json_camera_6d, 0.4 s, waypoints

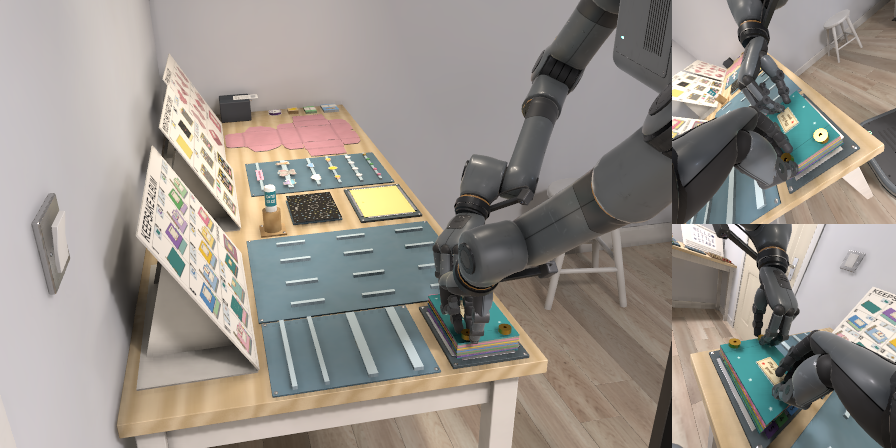R 230 116 1153, 10 99 9, -72 13 -68, 11, tips 17 33 124, 25 60 124, 6 60 125, -13 40 67. L 213 168 1050, 5 91 42, 17 41 -90, 14, tips 20 -30 123, 25 -59 124, 6 -62 124, -14 -43 56. Base. Camera 649, -3 -91 -42
{"right": {"position": [0.230, 0.116, 1.153], "rotation": [0.687, 0.001, -0.726, -0.720, 0.133, -0.681], "gripper": 0.011, "thumb": [0.017, 0.033, 0.124], "index": [0.025, 0.060, 0.124], "middle": [0.006, 0.060, 0.125], "ring": [-0.013, 0.040, 0.067]}, "left": {"position": [0.213, 0.168, 1.050], "rotation": [0.984, -0.115, 0.136, 0.172, 0.408, -0.897], "gripper": 0.014, "thumb": [0.020, -0.030, 0.123], "index": [0.025, -0.059, 0.124], "middle": [0.006, -0.062, 0.124], "ring": [-0.014, -0.043, 0.056]}, "base": [0.000, 0.000, 0.000]}

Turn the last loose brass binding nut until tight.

{"right": {"position": [0.229, 0.118, 1.155], "rotation": [0.687, 0.001, -0.727, -0.720, 0.134, -0.681], "gripper": 0.014, "thumb": [0.017, 0.030, 0.124], "index": [0.025, 0.060, 0.124], "middle": [0.006, 0.060, 0.125], "ring": [-0.013, 0.040, 0.066]}, "left": {"position": [0.211, 0.169, 1.052], "rotation": [0.787, -0.290, 0.545, 0.616, 0.312, -0.724], "gripper": 0.016, "thumb": [0.019, -0.029, 0.122], "index": [0.025, -0.060, 0.123], "middle": [0.006, -0.064, 0.124], "ring": [-0.013, -0.042, 0.056]}, "base": [0.000, 0.000, 0.000]}
